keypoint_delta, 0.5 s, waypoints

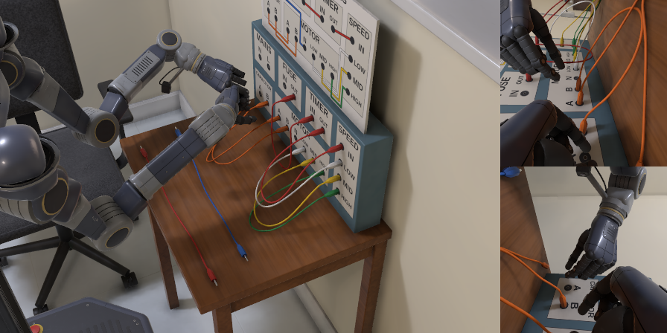R -38 1003 1259, 67 60 44, -41 -20 89, 11, tips 15 28 125, 16 65 125, 6 44 74, -10 40 66, -21 39 59. L -56 1046 1397, 72 65 24, -46 19 87, 2, tips 15 -34 124, 16 -59 125, 6 -44 74, -10 -40 66, -21 -39 59. Base. Camera 1120, -2 69 73, 100 3 0

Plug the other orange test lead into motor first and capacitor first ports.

R500500500499499504502501496t500500500i500500499m500500500r500500500l500500500 L536500472393513585426522593t500506500i499494500r500500500l500500500 B500500500
